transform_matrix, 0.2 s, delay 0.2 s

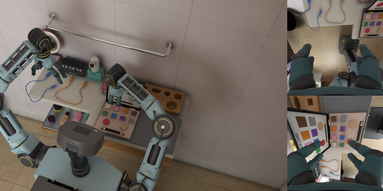R 479 11 188, 17 1 -99, -98 -4 -17, 63, tips 19 -39 126, 19 40 126, -19 41 126, -19 -40 126. L 392 309 321, 0 0 -100, 0 -100 0, 112, tips 19 66 131, 19 -66 131, -19 -66 131, -19 66 131. Base. Camera -403 -338 1525, 57 15 -81, 32 -94 6
right matrix: 0.041 -0.985 0.169 0.479 -0.999 -0.041 0.008 0.011 -0.001 -0.169 -0.986 0.188; gripper: 0.063; thumb: 0.019 -0.039 0.126; index: 0.019 0.040 0.126; middle: -0.019 0.041 0.126; ring: -0.019 -0.040 0.126
left matrix: 1.000 0.000 -0.001 0.392 0.000 -1.000 0.000 0.309 -0.001 0.000 -1.000 0.321; gripper: 0.112; thumb: 0.019 0.066 0.131; index: 0.019 -0.066 0.131; middle: -0.019 -0.066 0.131; ring: -0.019 0.066 0.131
base: 0.000 0.000 0.000

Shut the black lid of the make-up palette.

right matrix: 0.043 -0.934 0.354 0.588 -0.999 -0.040 0.014 0.015 0.001 -0.355 -0.935 0.190; gripper: 0.068; thumb: 0.019 -0.042 0.127; index: 0.019 0.042 0.127; middle: -0.019 0.042 0.127; ring: -0.019 -0.042 0.127
left matrix: 1.000 0.000 -0.002 0.393 0.000 -1.000 -0.001 0.310 -0.002 0.001 -1.000 0.321
